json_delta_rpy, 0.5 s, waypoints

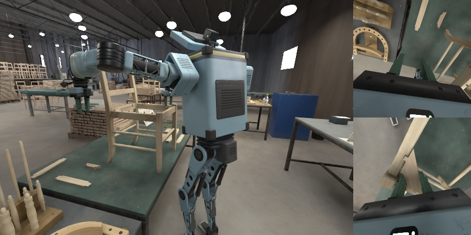R 465 13 1025, 1 0 -100, 8 100 0, 34. L 262 666 1073, -1 0 -100, 69 -72 0, 43. Base. Camera -696 734 1253, 79 -56 -24, -57 -82 2

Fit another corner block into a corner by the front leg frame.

{"right": {"position": {"x": 0.0, "y": 0.0, "z": -12.0}, "grip": 0.00}, "base": {"forward": 0.1, "left": -0.1, "turn_left": 0.0}}
